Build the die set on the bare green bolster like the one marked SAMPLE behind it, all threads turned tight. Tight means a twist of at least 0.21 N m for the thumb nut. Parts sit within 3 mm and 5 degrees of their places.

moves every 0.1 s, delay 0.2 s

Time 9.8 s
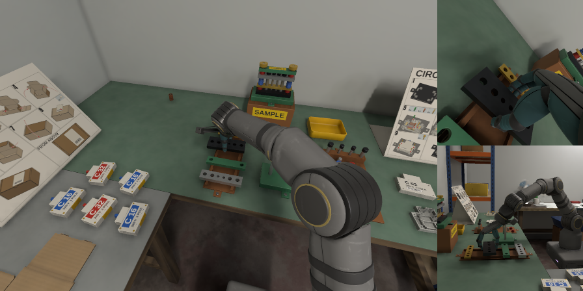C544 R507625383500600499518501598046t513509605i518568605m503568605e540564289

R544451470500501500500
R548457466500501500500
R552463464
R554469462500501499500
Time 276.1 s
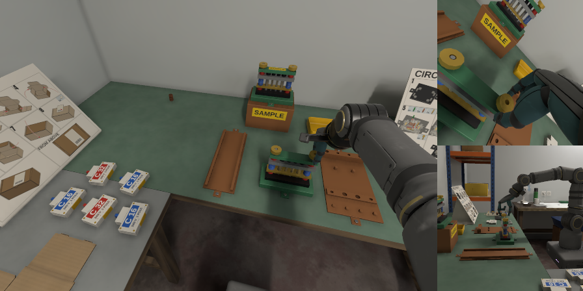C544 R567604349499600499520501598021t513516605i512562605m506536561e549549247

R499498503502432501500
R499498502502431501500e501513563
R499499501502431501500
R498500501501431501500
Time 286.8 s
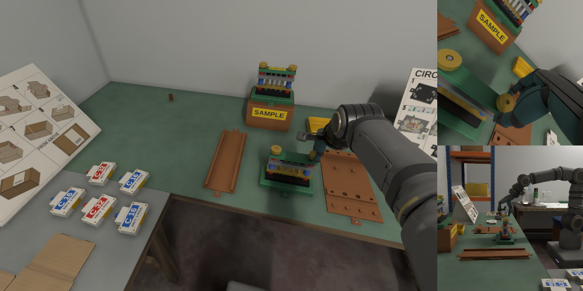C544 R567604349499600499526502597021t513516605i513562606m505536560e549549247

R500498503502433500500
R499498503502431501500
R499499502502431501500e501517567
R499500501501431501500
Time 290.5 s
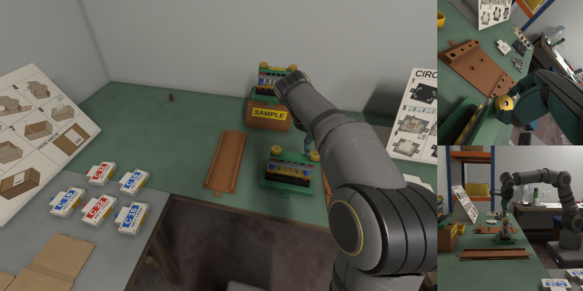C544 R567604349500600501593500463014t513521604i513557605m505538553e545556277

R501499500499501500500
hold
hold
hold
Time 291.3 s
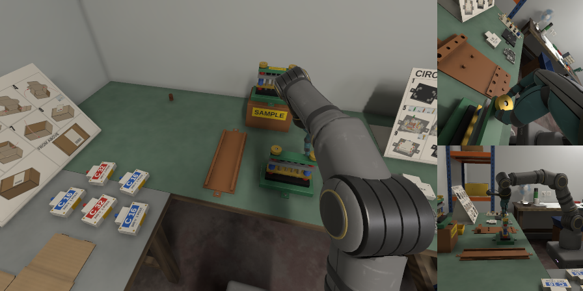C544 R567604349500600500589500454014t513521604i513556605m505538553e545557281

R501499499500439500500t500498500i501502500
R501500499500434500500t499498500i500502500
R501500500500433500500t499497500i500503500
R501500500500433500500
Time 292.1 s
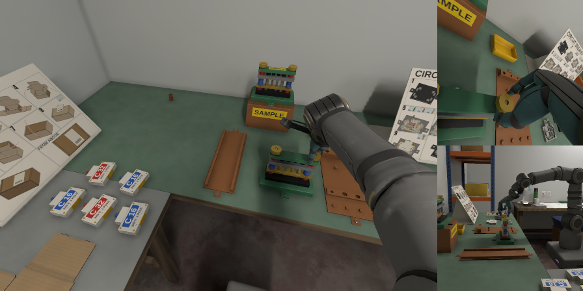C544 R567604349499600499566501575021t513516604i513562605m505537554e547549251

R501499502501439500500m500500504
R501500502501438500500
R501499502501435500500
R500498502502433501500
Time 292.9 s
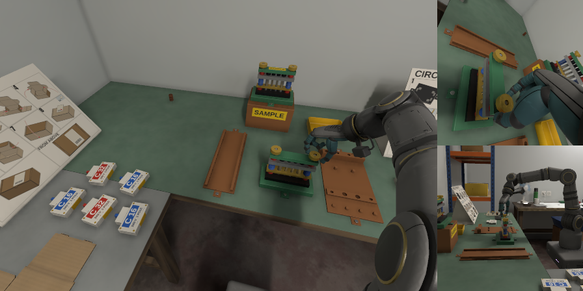C544 R567604349501600499430501571020t513516604i513562605m505536562e549551263

R500501500500443502500
R500501499500465502500
hold
hold
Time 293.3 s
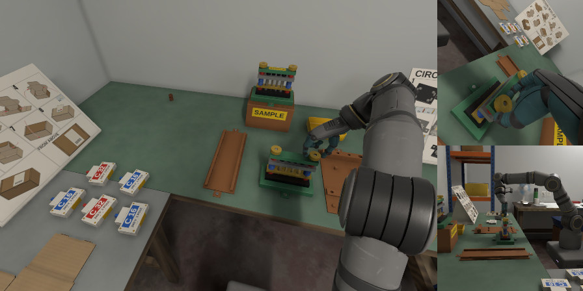C544 R567604350500600500400500505020t513516604i513562605m505536562e552559283

hold
hold
Rt500505500i500495500
R500499500500501500500
R500499500500505500500
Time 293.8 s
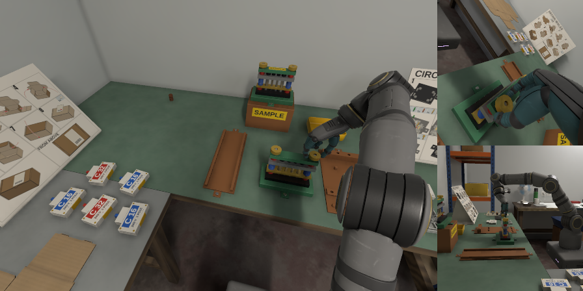C544 R566604349500600500400500498020t513516604i513562605m505536562e553561286

R500500500500511500500t499500500i500499500
R501500500500529499500t500506499i500494499
R501499500500547499500t501512497i501489497m500500498
R501499500500561500500t502515496i502486496m500500497
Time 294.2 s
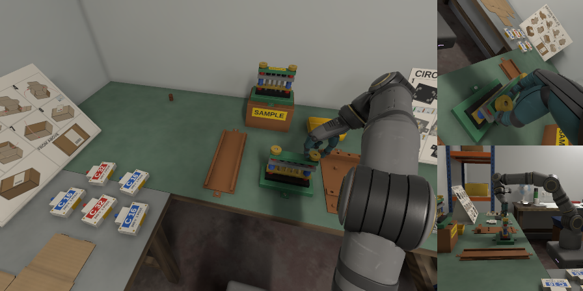C544 R566604349500600500400500506017t513518605i513559606m505536562e553560285

R502499500500566501500
R502499499500567501500t502515497i501486496m500500497
R501499499500567500500m500500497
R501500499500565500500t503514497
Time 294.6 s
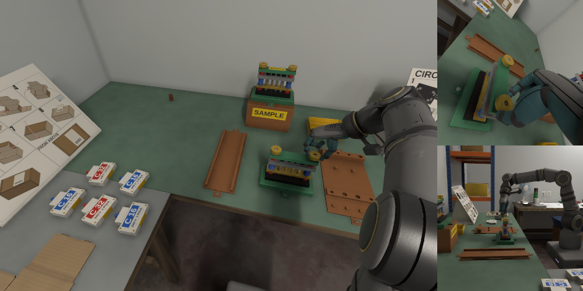C544 R567604350500600499427501568013t512521604i514556605m505536559e550553269

R501499499501563499500m500500497
R501499500502562499500
R501499500502561499500
R501499500501562499500t503512497m500501498
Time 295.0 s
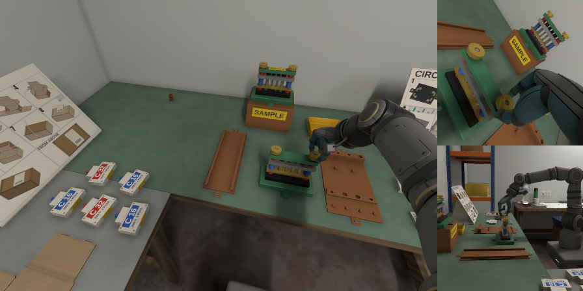C544 R567604349499600498495502600012t512522604i512558605m505536556e551550250

R501499500500565499500
R501499500500567498500
R501499500500568498500
R501499500500569498500
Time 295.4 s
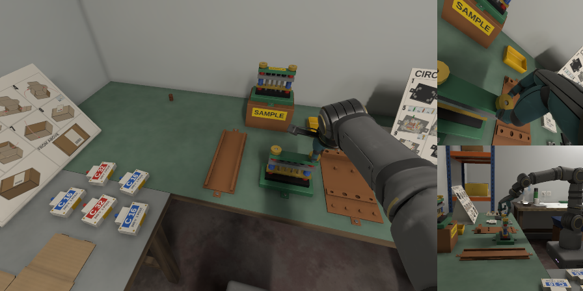C544 R567604349498600499563502578013t513522604i512557605m505537553e548549248

R501499500500569498500
R501499500500569499500t501513496m500501499
R500500500500568499500
R500500500500554499500
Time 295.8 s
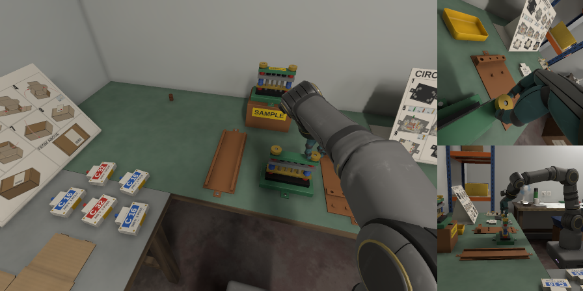C544 R567604349499600500600501509013t513521604i512557605m505537553e546551263

R500500500499532499500
R500499499
hold
hold
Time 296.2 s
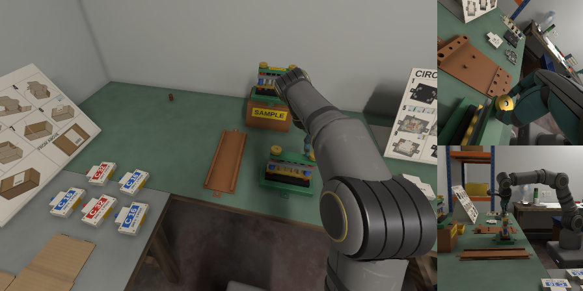C544 R567604349500600500588500453014t512521604i512556605m505538552e544557280

Rt501513497
R501499500500497500500t500506499i501494499
R501499500500491500500t499500500i500501500
R501499500501473500500t500499500
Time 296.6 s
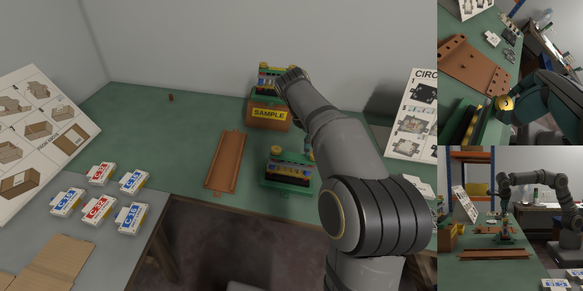C544 R567604349500600500588500452014t512521604i512556605m505538552e544557281

R501500500500453500500t500499500i500501500
R501500499500439500500t500498500i500502500
R501500499500434500500t499497500i500503500
R501499500500432500500
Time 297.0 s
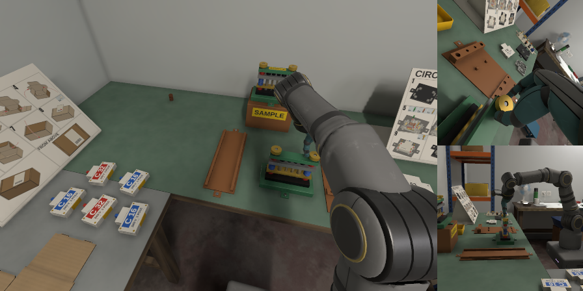C544 R567604349500600500599500486018t513518605i512559605m505538552e545554274

R501499500500432500500t500499500m500499503
R501499501501433500500m500498506
R501499501501435500500m500498506
R501499502501437500500m500499506
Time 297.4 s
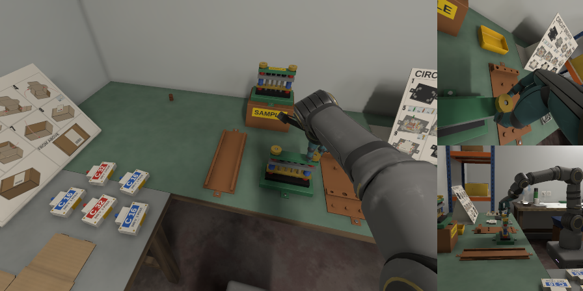C544 R567605349499600499579501561021t512516605i512561605m505537554e547550255

R501498502501439500500m500500504
R502499502501440500500m500500502
R502499502501439500500m500500502
R501499502501437500500m500501501
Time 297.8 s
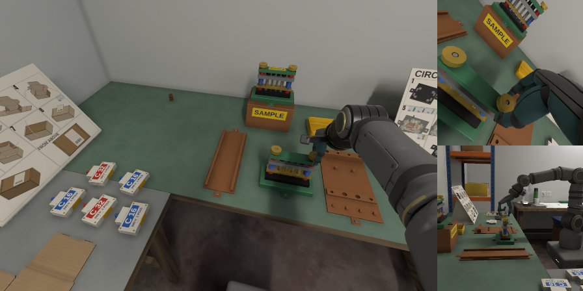C544 R567605349499600498518502598020t512517605i512562605m505536561e549549247

R499498502502434501500m500501501
R499498502502432501500e495511562
R499498502502431501500m500500501
R498499502501431501500
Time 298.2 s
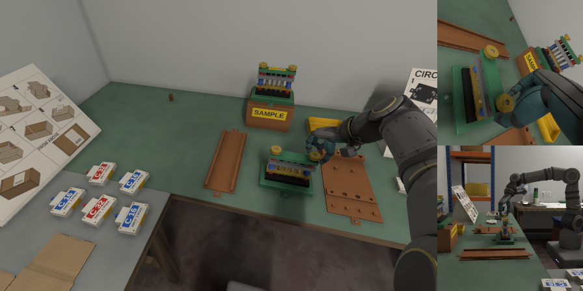C544 R567604349500600498447502585020t512517605i512562605m505536562e550550257

R499500501500431501500
R500501500500442501500
R500501499500463501500
R500501498500483501500
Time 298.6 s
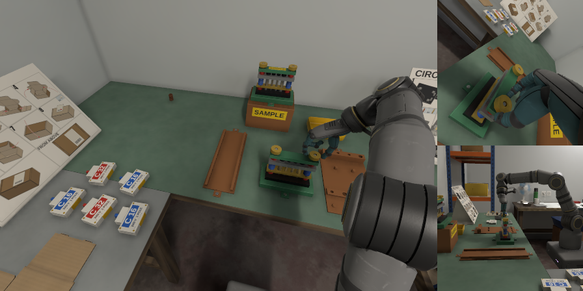C544 R566604350501600500402501520020t512517605i512562605m505536562e550557279

R500500499
hold
hold
Rt500503500i500497500
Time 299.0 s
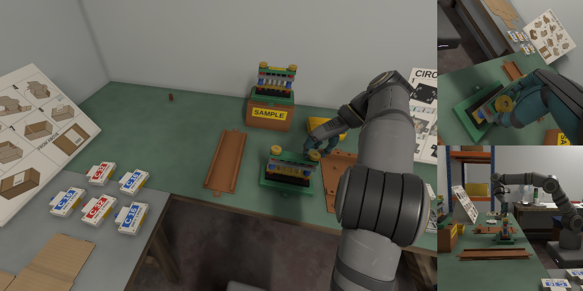C544 R566604349500600500400500497020t512517605i512562605m505536562e552561286

R501500500500502500500t500505500i500494500
R501500500500505500500t500505500
R501499500500511500500t500505500i500494500
R501499500500529500500t501503499i501495499
R501499500500547500500t502509498i502490497m500500498
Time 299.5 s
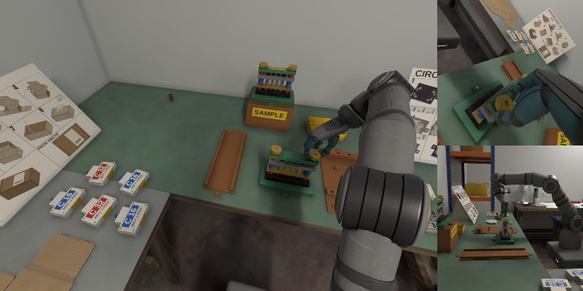C544 R566604349500600500400500499016t512520605i512559606m505536562e552561286

R501500500500560500500t502513497i502486496m500500497
R501499499500566500500t502511497i501489497
R501499499500567500500t503513497i502488497m500500497
R502500498500568500500t503514496i502487496m500500497
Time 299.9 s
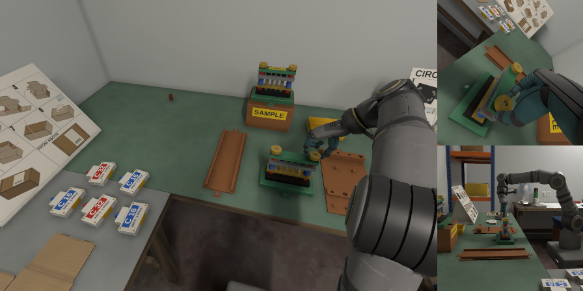C544 R567604350501600500410501543014t511520604i513557605m505536561e550555275

R501500499500566500500i502485496
R500499499501563500500t504513497m500500497
R500499500502561500500
R500499500502560499500
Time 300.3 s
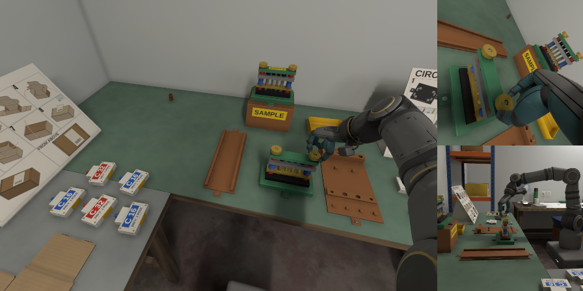C544 R567605349500600498468502595012t511522604i513558605m506536557e551550254

R499499500501561499500m500500498
R499499500501563499500
R500499501501566499500
R500499501501568498500m500501499
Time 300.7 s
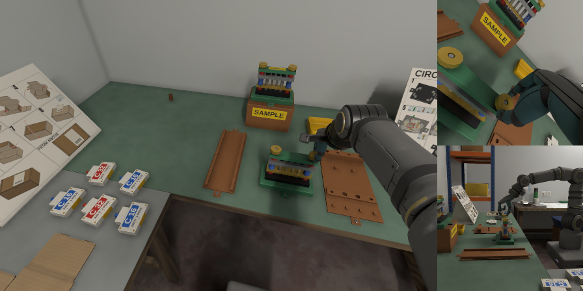C544 R567604349499600499538502593013t512522604i512558605m506536555e549549247

R500499501500568498500
R500499501500568498500
R500499501500568499500
R500499501500569499500
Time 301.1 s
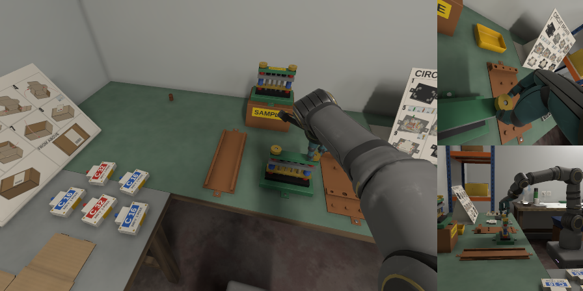C544 R567604349499600500592501540013t512521604i512557605m506537553e546550258

R500500500499557499500
R500500500499535499500
hold
Rt505514496m500501499
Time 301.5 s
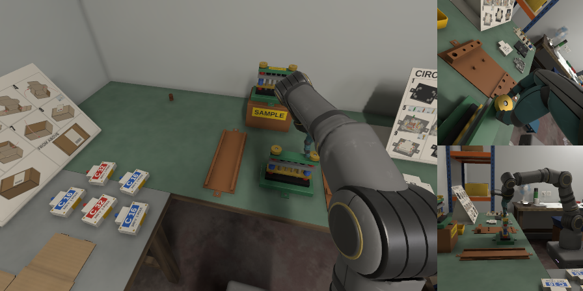C544 R567604349500600501594501465014t511521604i512557605m506537553e544555277

Rt504512497i502488497
Rt503507498i501493498
R501499501t502506499i501494499
R501499501500498500500t501502500i501498500
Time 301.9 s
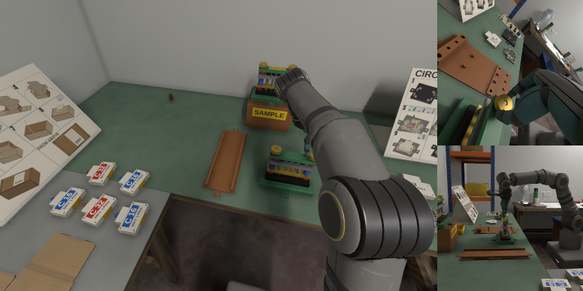C544 R567604349500600501588500453014t512521604i512557605m506538553e544557280

R501499501500492500500t500500501i500499500
R501500501500473500500t500499500i500501500
R501500501500453501500t500499500
R501500500500439500500t500498499i500502499
R501499499500434500500t500496500i500503500
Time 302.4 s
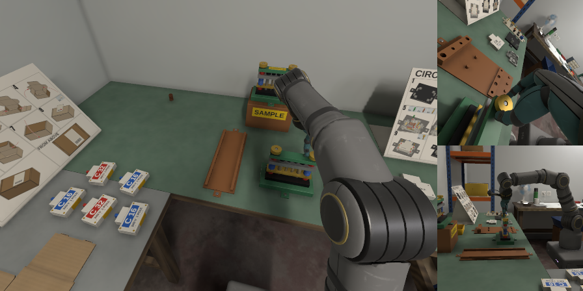C544 R567604349500600501593500462017t512519605i512559606m506538552e544556278

R501499499500433500500t500497500i500503500
R501499500500432500500
R501499501500432500500m500499504
R501499501501433500500t501500500m500498506
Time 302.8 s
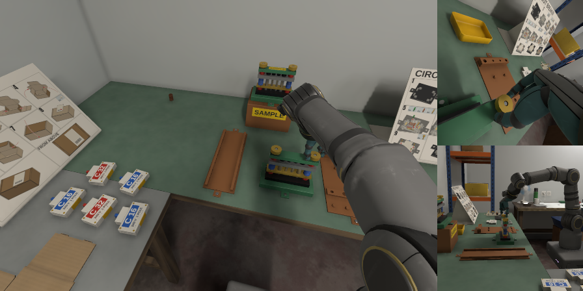C544 R567604349499600500594501535021t512516605i512561606m506538552e546550259

R501499502501435500500m500500506e512500480
R502498502502438500500m500500505
R502499502501439500500m500500504
R502499502501439500500
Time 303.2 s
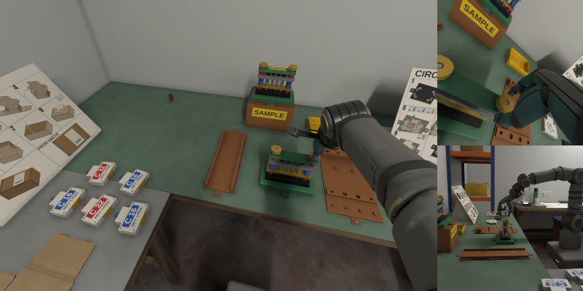C544 R567605349499600499541502591021t512516605i512562606m506537558e549549247

R500499502501437500500
R499498502502434500500m500500501
R499498503502432501500
R499499502502431501500
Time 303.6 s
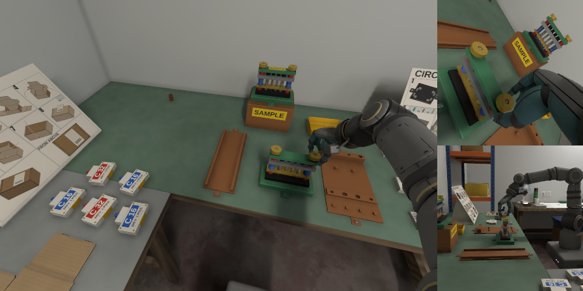C544 R567605349500600498472502596021t513516605i512562606m506537561e551550253

R499500502501431501500
R499501500500431501500
R500501500500443502500
R501501499499465502500
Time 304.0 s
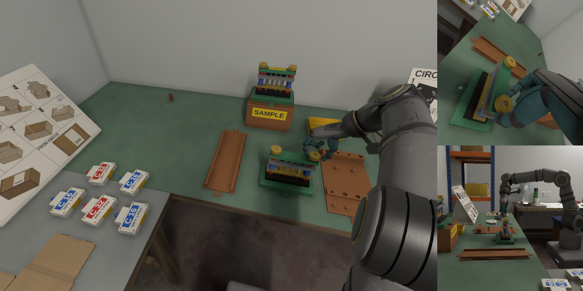C544 R567604350501600500412501547021t513516605i512562606m506537562e549554274

hold
R500500499
hold
R500500500500500500500
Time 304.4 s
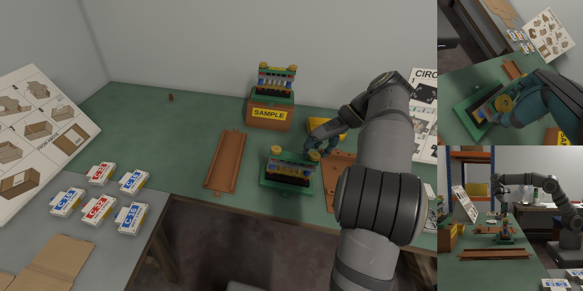C544 R567604349500600500400500498021t513516605i512562606m506537562e552562287

Rt500503500i500496500
Rt500505500i500494500
R501499500500502500500t500505500i500494500
R501499500500505500500t500505500i500493500
R500499500500511500500t500501500i501497500
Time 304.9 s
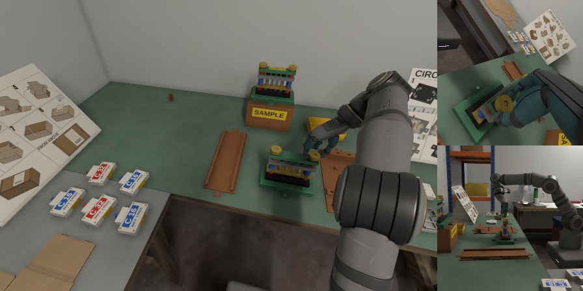C544 R566604349500600499400500497018t513518605i512559606m506537562e552562287

R500500500500529500500t501506499i502492498
R501500500501547499500t501512497i502487496m500500497
R502499500501561500500t502516496i502485495
R502499499500566500500
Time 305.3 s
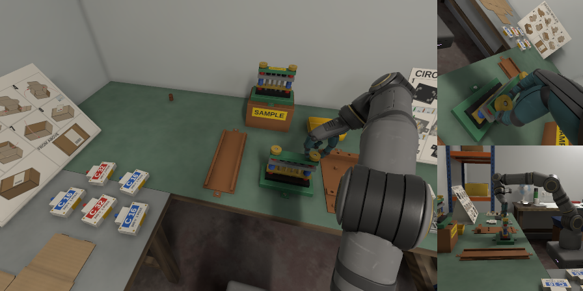C544 R566604350500600499401500511015t512520605i513557606m506537562e551560284

R502500499500567501500t503516496i502484495m500500497
R502500499500567500500
R502500499500565500500m500500497
R501500499501563499500
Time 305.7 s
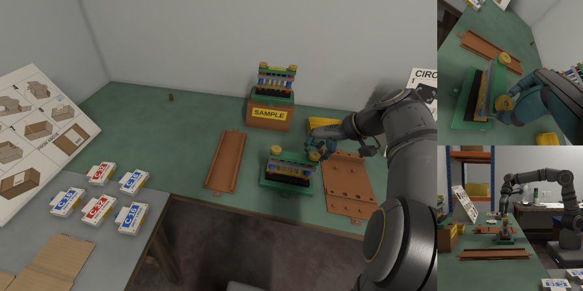C544 R567605349500600499434501575013t512521604i513556605m506537559e549551264

R501499500502561499500m500500497
R500499500502560499500
R500499500501560499500
R500499500500563499500m500501498
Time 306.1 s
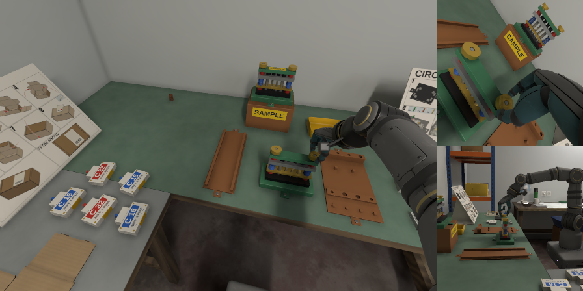C544 R567605349499600498503502600012t512522604i513557606m506537555e551550248

R501499500500566499500
R501499500500568498500
R501499500500569498500
R500500500500569498500
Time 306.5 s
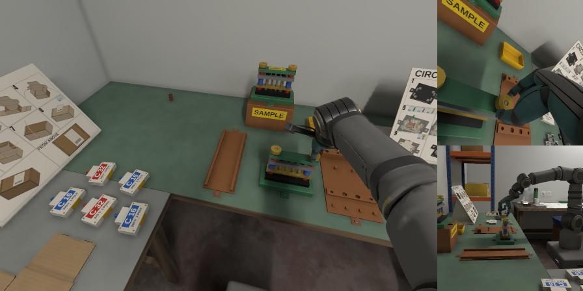C544 R567605349498600499569502573013t512522604i512557606m506538553e548549250

R500500500500568499500
R500500500499568499500
R500500500499556499500
R500500500499535499500
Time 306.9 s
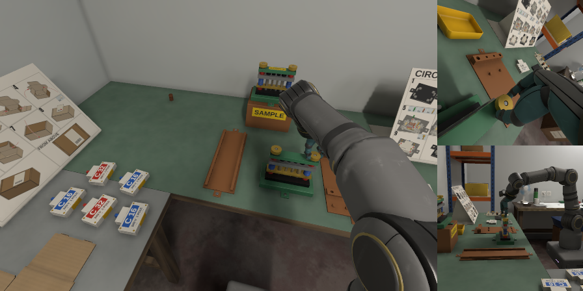C544 R567605349499600501600501501013t512521605i513556606m506538552e545552267

hold
Rt506515496
hold
hold
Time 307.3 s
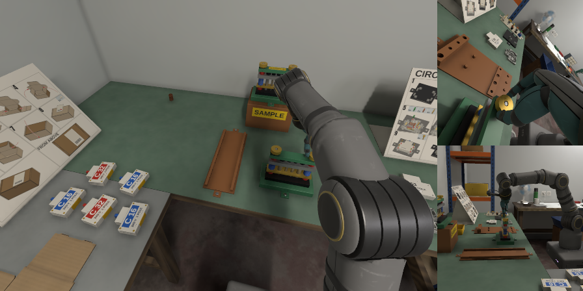C544 R567605349501600500588500453013t511521604i513556606m506538552e544557280

R500499500500498501500t503508498i501492498
R501499500500491501500t499500500i500499500
R501499500500473500500t499499500i500501500
R501500500500454500500t499498500i500501500
